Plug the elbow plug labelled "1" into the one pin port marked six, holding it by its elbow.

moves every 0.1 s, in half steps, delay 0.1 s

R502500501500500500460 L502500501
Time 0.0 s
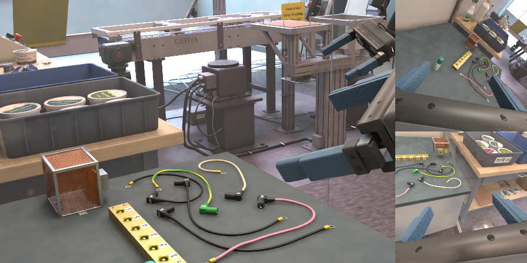C517 R580558546412547495477466591110e726597594 L526539364434539564557470577110e646571252

R486504492499502498460
R459512481495504495460
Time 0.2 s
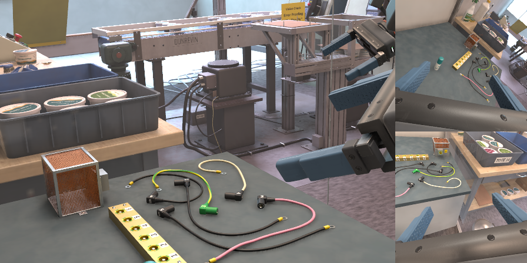C517 R578558546412548495477466591100e723597594 L526539364434539564557470577110e646571252

R432518468494506492460
R412524459490508491460 L502502499
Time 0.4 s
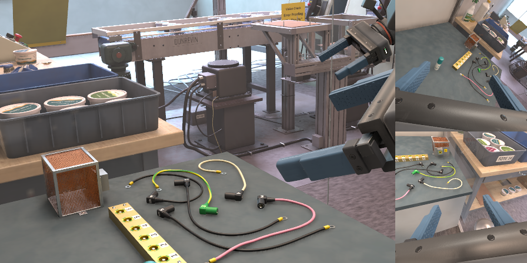C517 R571560542414550496478469593060e713600592 L526539364434539564557470577110e646571252

R402526454488508489473
R399528451488510489500
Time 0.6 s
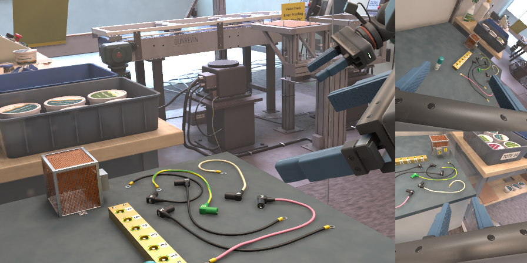C517 R560563537416554497480474595033e699603587 L526539364434539564557470577110e646571252

R399528453490510489500 L504498501
R397532453491510487500
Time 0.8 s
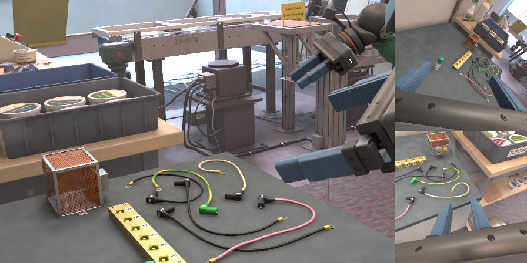C517 R549566532418557498482479596033e686606580 L526539364434539564557470577110e646571252

R396534455489510487500e385520427
R397536453488510489500
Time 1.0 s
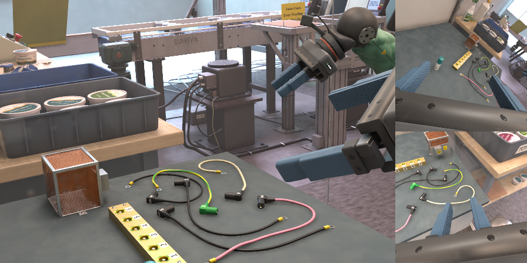C517 R537569527421561498485483597033e674608573 L526539364434539564557470577110e646571252

R399540453488510489500
R401542458488510489500 L504500501
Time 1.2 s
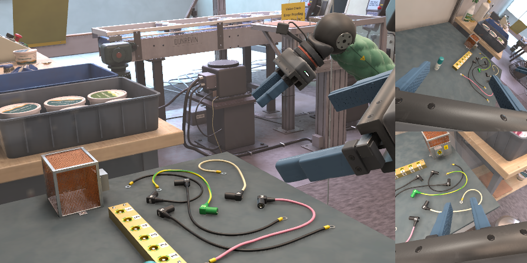C517 R526573522424565499488488598033e663609565 L526539364434539564557470577110e646571252

R401548458488510489500
R403552460488510489500
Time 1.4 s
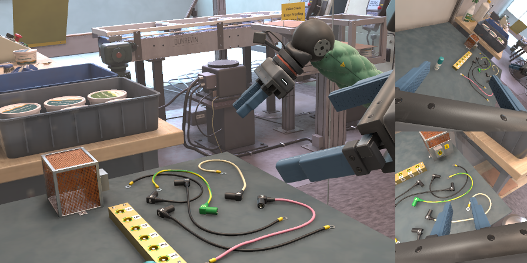C517 R515578517427568498491493599033e654609558 L526539364434539564557470577110e647571252

R406562463488510489500e428500426
R412572467492508492500e440502429
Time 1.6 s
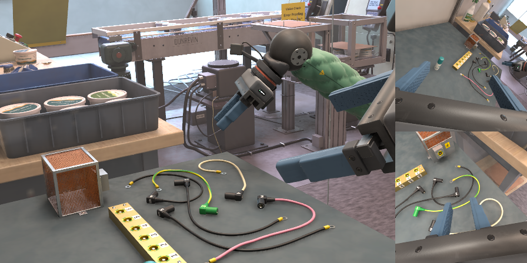C517 R504584513430571498494497600033e646608550 L526539364434539564557470577110e646571252

R430574476493506494500
R455564488e480490489
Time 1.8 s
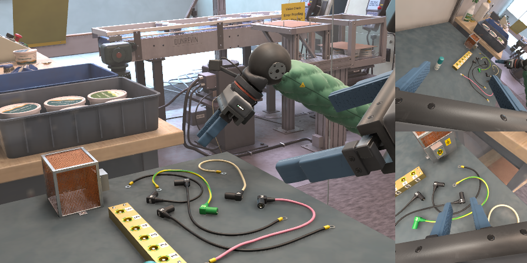C517 R495592509432573498496500600033e641608544 L526539364434539564557470577110e646571252

R480546499e495482517
R495522505e498488514
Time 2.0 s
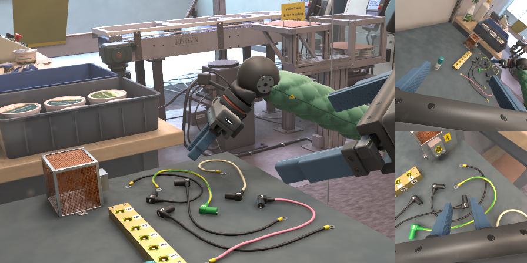C517 R493598509432573498497500600033e640606546 L526539364434539564557470577110e646571252

Re499496504
R504502501
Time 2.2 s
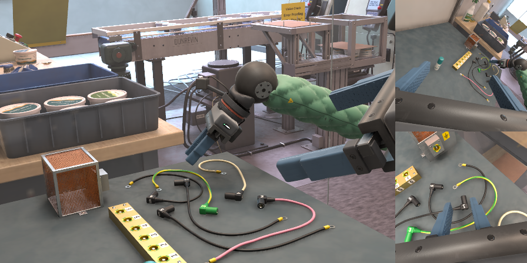C517 R492598509432573498497500600033e641606547 L526539364434539564557470577110e647571252

hold
hold
hold
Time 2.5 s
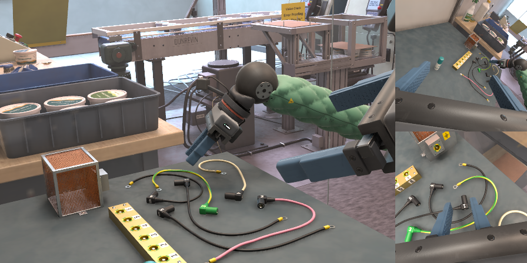C517 R492598509432573498497500600033e641606547 L526539364434539564557470577110e647571252

R505500505
hold
R503502503
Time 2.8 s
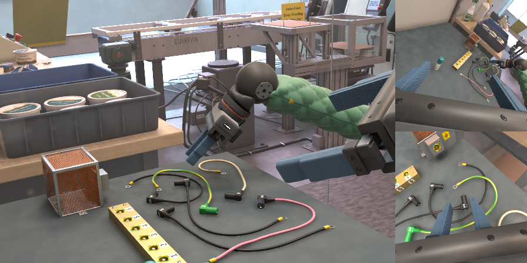C517 R493598509432573498497500600033e641606547 L526539364434539564557470577110e646571252

hold
hold
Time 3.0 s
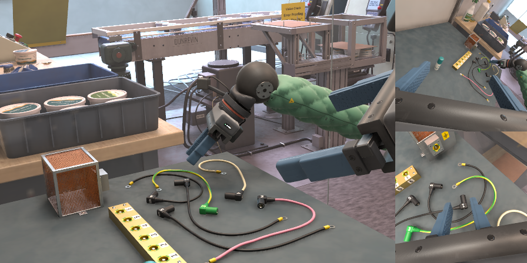C517 R493598509432573498497500600033e641606547 L526539364434539564557470577110e647571252

R504516501
R504534501500498500500
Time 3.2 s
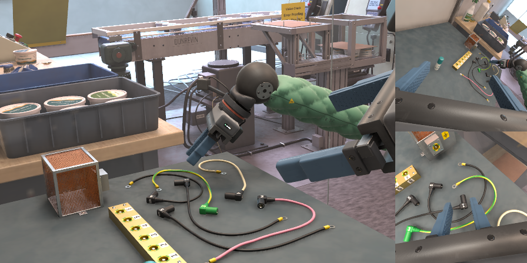C517 R493599509432573498497500600033e641607547 L526539364434539564557470577110e647571252

R503546503
R501544504
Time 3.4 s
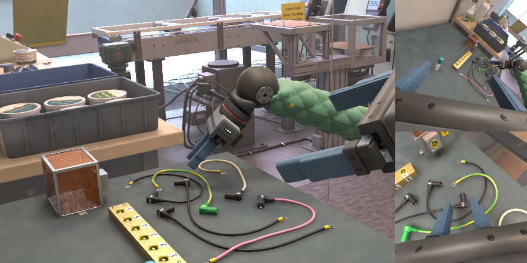C517 R493603509432573497496500600033e643608547 L526539364434539564557470577110e647571252

R498536501
R496526501
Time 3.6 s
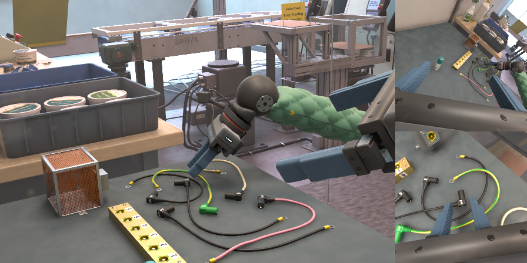C517 R493608509432573497496500600033e644609547 L526539364434539564557470577110e647571252

R496516501
R498510501
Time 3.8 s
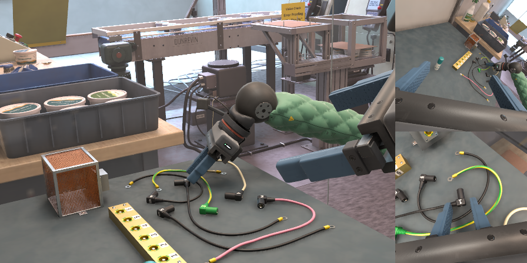C517 R492610509432573497496500600033e644609546 L526539364434539564557470577110e647571252

R500504500
hold
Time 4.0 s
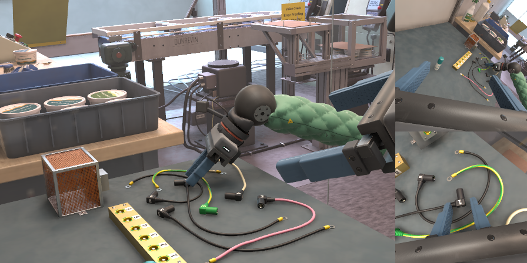C517 R492611509432573497496500600033e644610546 L526539364434539564557470577110e647571252

hold
hold
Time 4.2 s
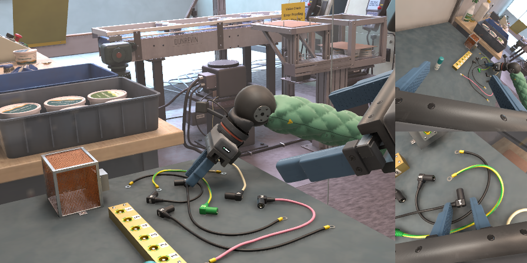C517 R492611509432573497496500600033e644610546 L526539364434539564557470577110e647571252

hold
hold
R500500500
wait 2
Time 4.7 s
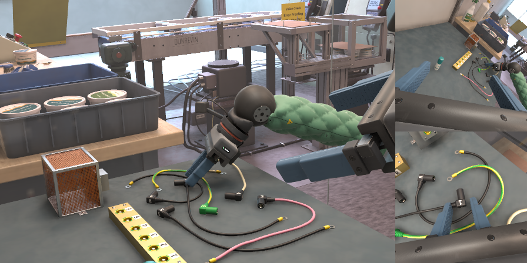C517 R491611509432573497496500600033e643609546 L526539364434539564557470577110e647571252

hold
R502500501500500500467
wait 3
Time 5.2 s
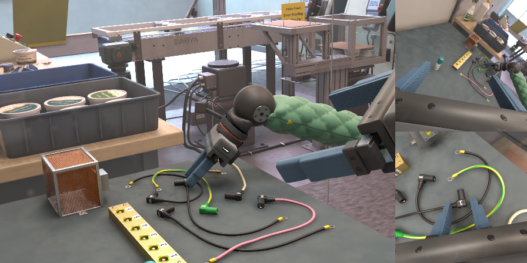C517 R491611509432573497496500600023e643609546 L526539364434539564557470577110e647571252

hold
hold
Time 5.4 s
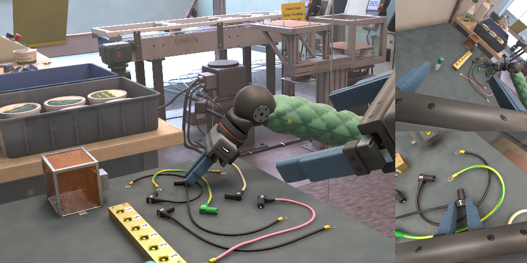C517 R491611509432573497496500600018e643609546 L526539364434539564557470577110e647571252

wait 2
R500482500504494499500
R499464496512488495500
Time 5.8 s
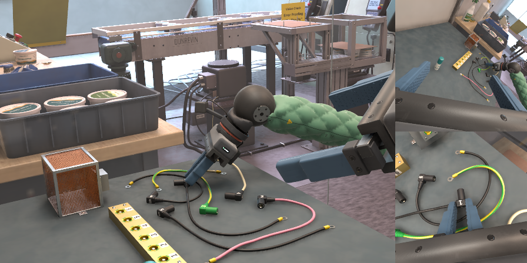C517 R491610509432574497494499600018e643609546 L526539364434539564557470577110e647571252

R494454490521478489500
R491460485531468483500
